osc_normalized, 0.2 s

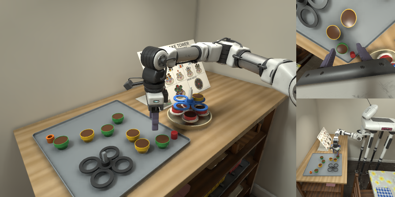R 611 242 102, 2 3 -100, 82 -57 0, 66. Base. Camera 179 615 482, 69 -56 -46, -65 -76 -4

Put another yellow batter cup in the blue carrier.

[-0.021, 0.227, -0.085, -0.112, 0.083, -0.075, -0.20, 0.000, 0.000, 0.000]
